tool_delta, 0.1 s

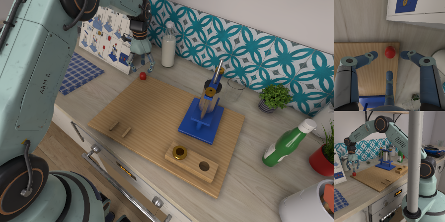R -89 505 690, 1 100 -1, 86 0 50, 59, tips 0 -38 146, 32 18 146, -33 19 147. Base. Camera 590, 4 77 64, 100 -5 0

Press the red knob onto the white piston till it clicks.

R501500507500501500499t500500500i500500500m500500500 B500500500
